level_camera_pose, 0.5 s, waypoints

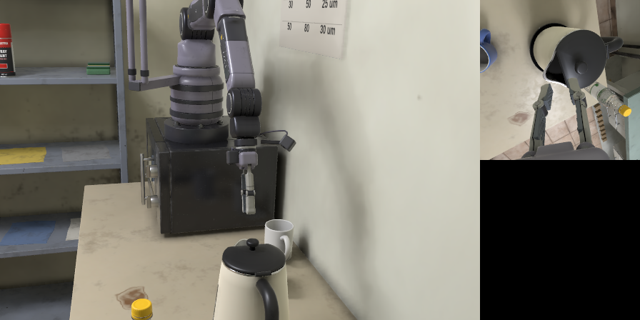R 27 356 855, 7 95 -31, 20 -32 -93, 23. Camera 646, 1 30 96, 100 -3 0
R507589464507595469520468407023

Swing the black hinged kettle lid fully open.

R507593462507595469520468407023
